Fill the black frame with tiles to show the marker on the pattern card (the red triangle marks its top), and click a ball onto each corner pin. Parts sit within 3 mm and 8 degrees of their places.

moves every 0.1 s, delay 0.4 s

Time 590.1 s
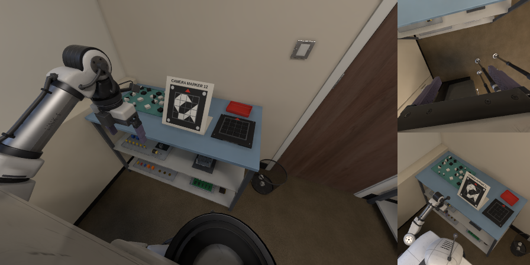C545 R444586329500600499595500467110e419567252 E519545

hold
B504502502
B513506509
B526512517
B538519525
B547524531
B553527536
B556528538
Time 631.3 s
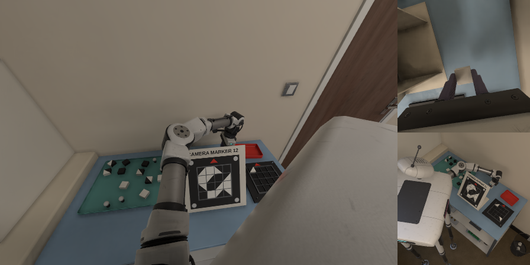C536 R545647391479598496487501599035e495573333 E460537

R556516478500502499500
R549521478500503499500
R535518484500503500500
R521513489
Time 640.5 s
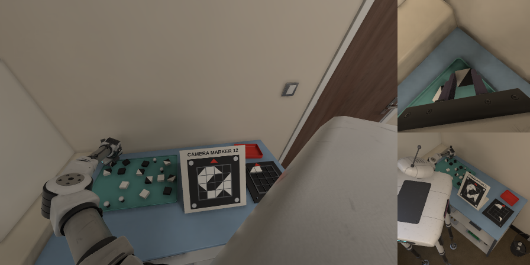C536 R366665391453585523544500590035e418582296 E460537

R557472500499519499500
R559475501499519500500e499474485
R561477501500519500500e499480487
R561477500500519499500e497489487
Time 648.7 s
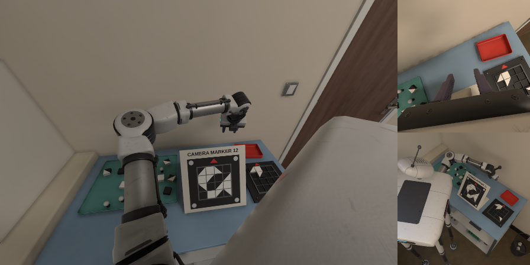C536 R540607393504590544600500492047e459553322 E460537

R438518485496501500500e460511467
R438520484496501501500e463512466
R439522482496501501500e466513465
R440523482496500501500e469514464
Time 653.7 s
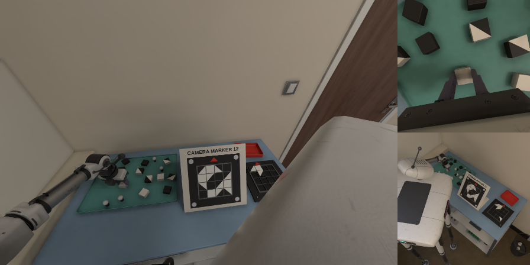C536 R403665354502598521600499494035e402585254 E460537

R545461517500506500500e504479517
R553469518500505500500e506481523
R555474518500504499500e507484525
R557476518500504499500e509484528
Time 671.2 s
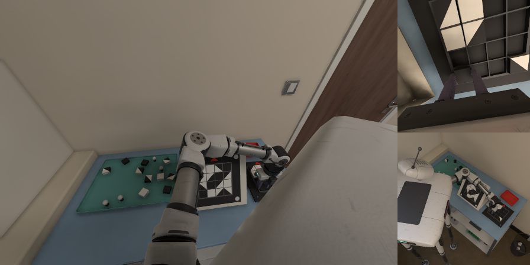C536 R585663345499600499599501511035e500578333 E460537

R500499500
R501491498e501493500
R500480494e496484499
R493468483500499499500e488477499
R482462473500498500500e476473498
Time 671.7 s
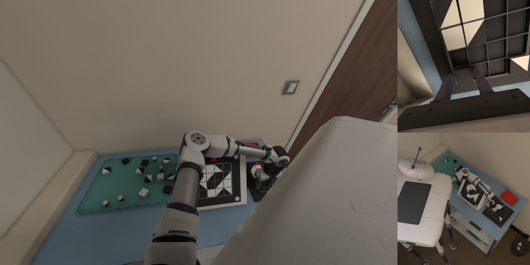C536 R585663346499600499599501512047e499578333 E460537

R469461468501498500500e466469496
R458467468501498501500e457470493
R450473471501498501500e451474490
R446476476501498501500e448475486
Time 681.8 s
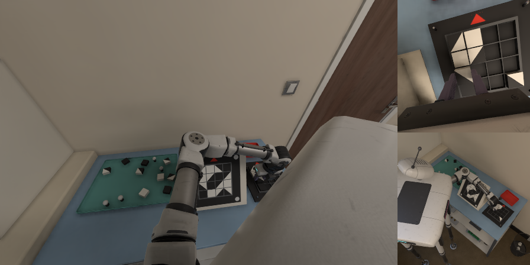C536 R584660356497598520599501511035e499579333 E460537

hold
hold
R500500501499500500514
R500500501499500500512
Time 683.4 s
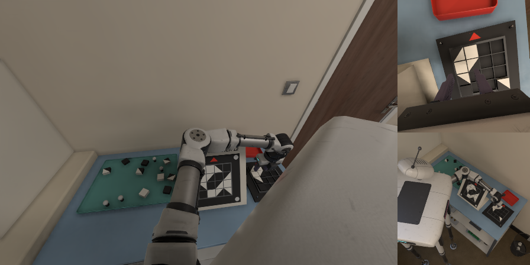C536 R586647365497598519599501513047e500575333 E460537

R451469529498499500500e470488498
R444477523497500500500e462490496
R439483517497500499500e457492495
R436490511497501499500e453496493
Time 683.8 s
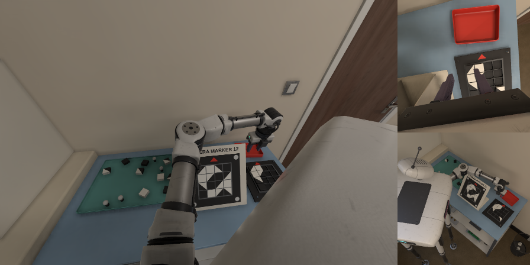C536 R572626383497599517599500516047e493566332 E460537

R435494507497501500500e452498490
R434499503497501500500e452500488
R434504500497502500500e452502485
R434507497497502500500e453504482
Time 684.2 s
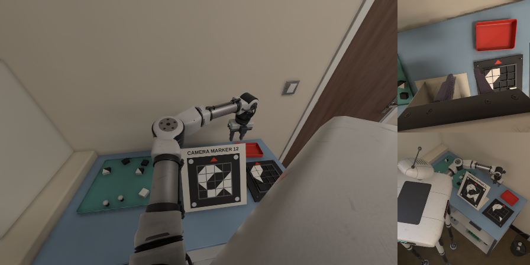C536 R551619391498599513599500517047e481563331 E460537

R435510495497502500500e455505480
R435512494497502500500e457506478
R436514493497502500500e460508477
R436516491498502500500e462510476
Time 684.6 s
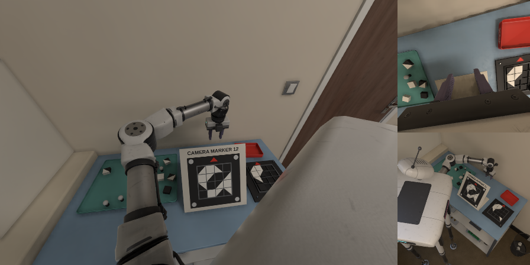C536 R523619392499600509599500514047e460563326 E460537

R437518490498502500500e464510474
R437519489498502500500e468510475
R438520489498503500500e470510473
R438522489498503500500e473512474
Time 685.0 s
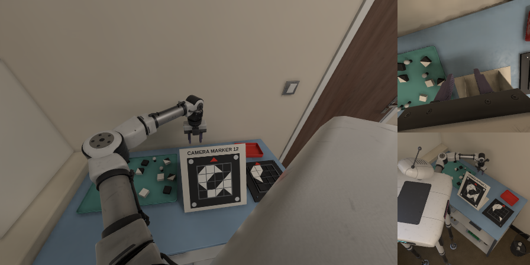C536 R496624389500600505599500511047e441565317 E460537

R439523488498502500500e476514475
R439524487498502501500e478513474
R440525487499503501500e481511476
R441526487499503500500e483514477
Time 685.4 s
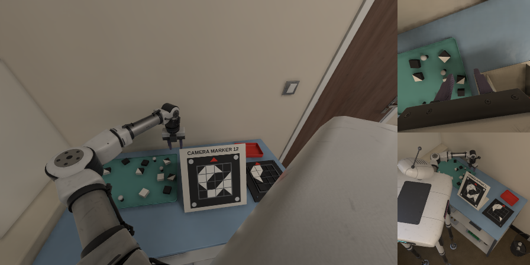C536 R466634384501600502600499506047e424571302 E460537

R442528487499502500500e486515480
R445529487499502500500e488516481
R450528488499502500500e491516486
R463521491500502501500e494510490
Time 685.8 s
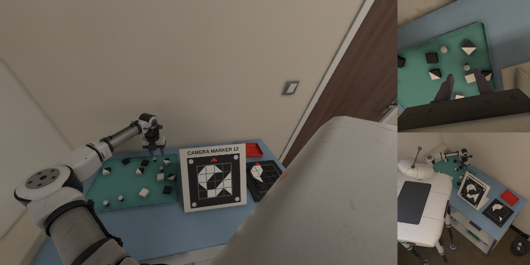C536 R441644379501600500600499503047e415577292 E460537

R477515494
R489506498
R497502500500500500500
hold
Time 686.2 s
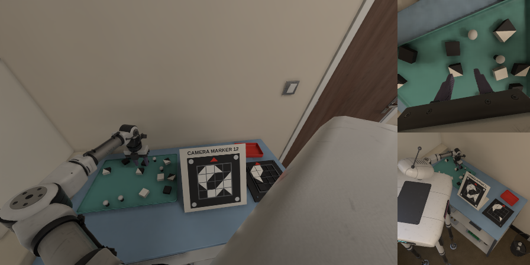C536 R422655375501600499600499500047e412582286 E460537

R501500500
R500501500
R500507500
R501513500
R501516500
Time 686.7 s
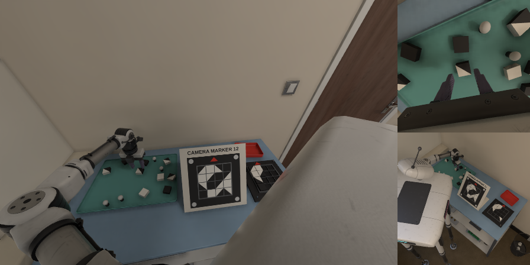C536 R418657374501600499600499499047e411584285 E460537

R500515500
R500512500
R500508500
hold
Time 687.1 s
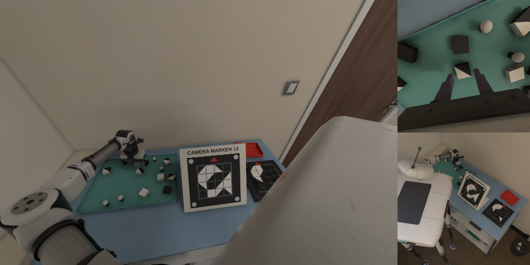C536 R418661374501600499600499499047e411586285 E460537

R500501500
R500500500500500500460
R500500500500500500460
R500500500500500500460
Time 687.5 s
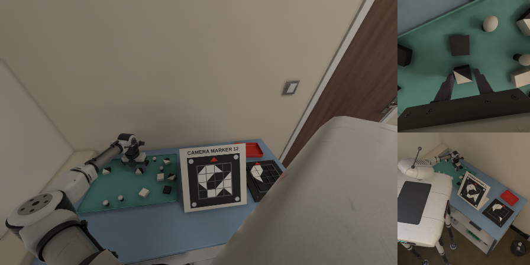C536 R418665374501600499600499499047e412589285 E460537

hold
hold
R500500500500500500465
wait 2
R500489500
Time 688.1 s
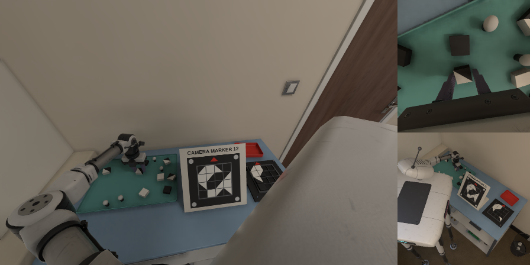C536 R418665374501600499600499499035e412589285 E460537

R502478501500501500500e499487499
R515466504500504500500e501479504
R532462508499507500500
R548467510500509500500
R557478510500510500500e511488519
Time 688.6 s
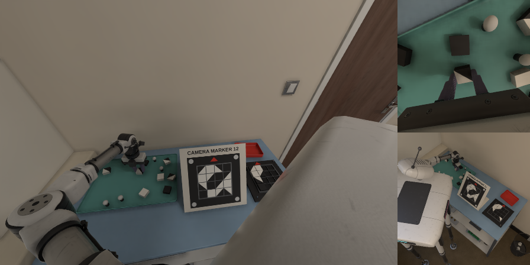C536 R418664374501600499600499499035e412588285 E460537

R561486511500511500500e514490522
R561490511499512499500e517493525
R561492511500513499500e519495526
R561493511500513500500
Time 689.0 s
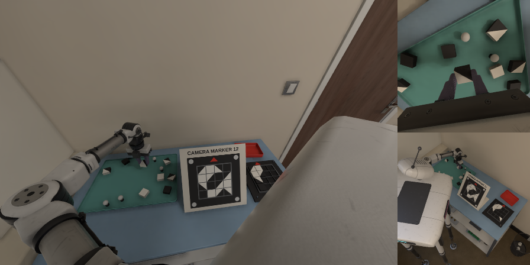C536 R433649377500600499599500489035e414579290 E460537

R562493511500513500500
R562494512500514499500e527498529
R561495511500514499500
R561496511500514500500
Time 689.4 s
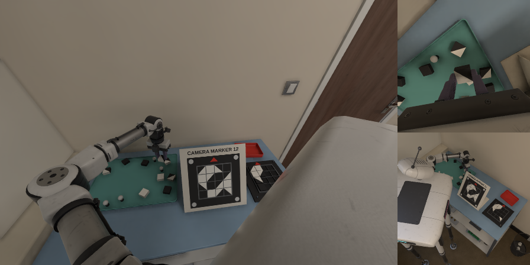C536 R455645381500600499596499473035e420577298 E460537

R561497510500515500500
R561497510501515500500e538498527
R562498508501515500500e540497525
R562498507501515500500e542499523
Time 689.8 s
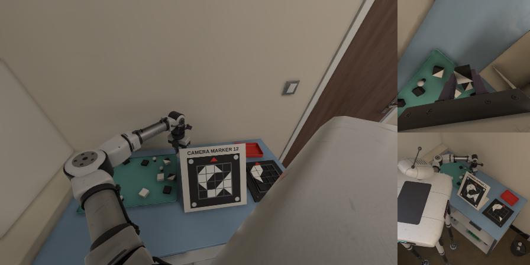C536 R481642385501600499589499455035e431576311 E460537

R561500506500516499500e543503521
R561501505500516499500e545504519
R562501503500516500500e547504516
R562502500501516500500e550503515
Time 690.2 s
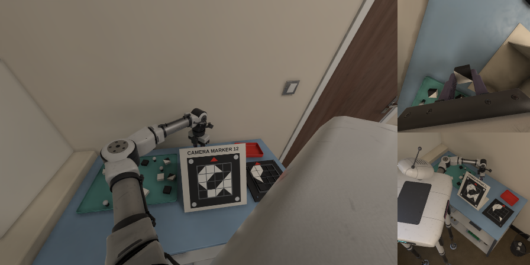C536 R510641389500600499575499434035e452576324 E460537

R561503497501516500500e547503510
R561504494501516500500e549504508
R561505489500515500500e547505504
R560506485500515500500e547505502
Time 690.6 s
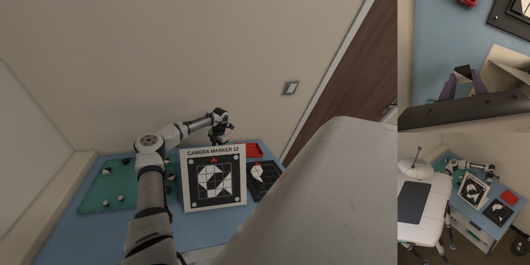C536 R536642391500600498558499418035e472578332 E460537

R558506480500514499500e543504500
R556507475501513499500e538503498
R553509468501512500500e533504496
R550509463500511500500e530505495
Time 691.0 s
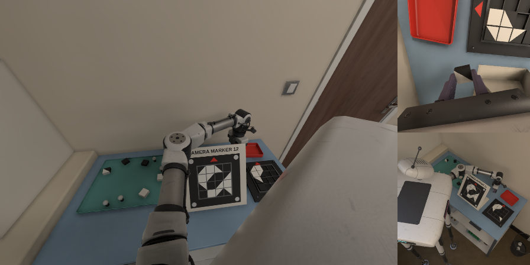C536 R562643387499600499538499407035e493580334 E460537

R546510457500509500500e525506495
R541511453500507499500e521506496
R534515451500504499500e518507497
R526518455499502500500e513508496
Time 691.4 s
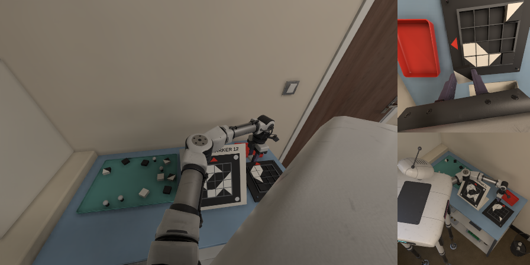C536 R585647376499600499519500402035e508582332 E460537

R517517466e509508497
R510512478500499500500
R503507489
hold
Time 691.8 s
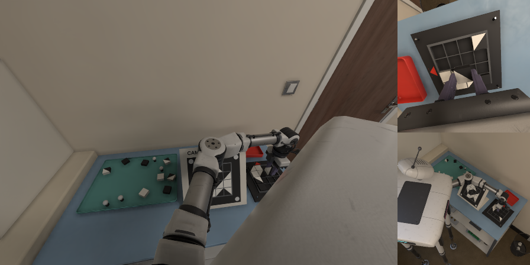C536 R601652356500600500511500401035e516584330 E460537

hold
R500500500
R500501500
R500505500
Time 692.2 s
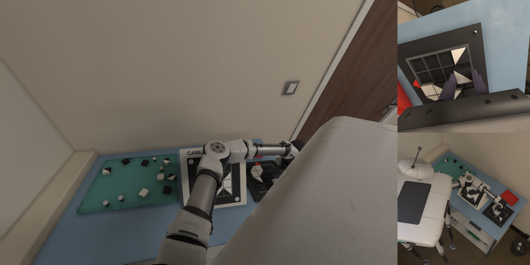C536 R605656348499600500511500401035e517586330 E460537

R500510500
R500511500
R500509500
R500508500
R500508500
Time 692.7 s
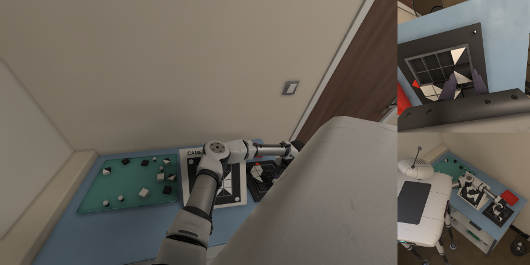C536 R605658348499600499511499401035e517587330 E460537

R500506500
R500505500
hold
hold
